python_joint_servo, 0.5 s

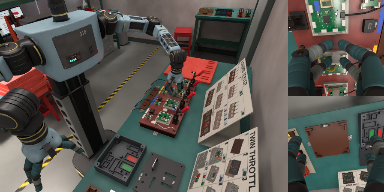R joints 80 79 -73 113 -89 97 123, 418 -359 258, 0 0 -100, 0 100 0, 112, tips 19 -66 131, 19 66 131, -19 66 131, -19 -66 131. L joints 61 65 -78 101 77 -77 41, 449 311 90, -1 -4 -100, -100 -9 2, 6, tips 19 11 131, 19 -12 131, -19 -15 132, -19 15 132. Torso joints 757. Base. Camera 787 -400 707, -48 60 -64, 81 59 -5
right.servo_j([1.389, 1.385, -1.267, 1.968, -1.553, 1.699, 2.150])
right.gripper.move(0.112)
right.move_thumb(0.019, -0.066, 0.131)
right.move_index(0.019, 0.066, 0.131)
right.move_middle(-0.019, 0.066, 0.131)
right.move_ring(-0.019, -0.066, 0.131)
left.servo_j([1.058, 1.136, -1.362, 1.766, 1.350, -1.344, 0.716])
left.gripper.move(0.006)
left.move_thumb(0.019, 0.011, 0.131)
left.move_index(0.019, -0.012, 0.131)
left.move_middle(-0.019, -0.015, 0.132)
left.move_ring(-0.019, 0.015, 0.132)
torso.move(0.757)
base.move(0.000, 0.000, 0.000)

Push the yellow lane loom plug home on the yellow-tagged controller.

right.servo_j([1.388, 1.386, -1.266, 1.969, -1.553, 1.698, 2.150])
left.servo_j([1.127, 0.925, -1.485, 1.739, 1.021, -1.657, 1.015])
left.move_index(0.019, -0.011, 0.131)
left.move_middle(-0.019, 0.002, 0.125)
left.move_ring(-0.019, -0.002, 0.125)
